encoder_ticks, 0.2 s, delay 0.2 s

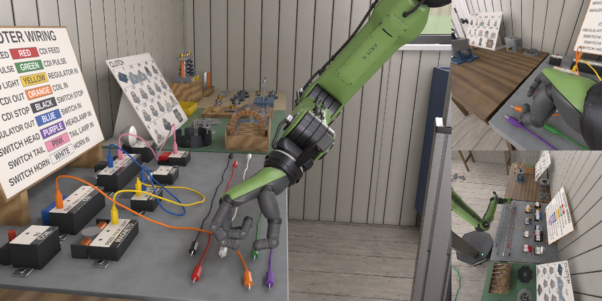R joints -12 39 111 -57 94, 483 -381 39, 50 20 -84, 49 -87 9, 10, tips 17 29 106, 18 64 107, 6 44 74, -10 40 66. Torso joints 728. Base. Camera 999 -177 358, -87 -40 -28, -42 91 0
1906,2492,3317,1399,3118,10,17,29,106,18,64,107,6,44,74,-10,40,66,728,0,0,2048

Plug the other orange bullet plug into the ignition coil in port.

1895,2482,3279,1443,3119,11,17,29,107,18,66,108,6,44,74,-10,40,67,728,0,0,2048
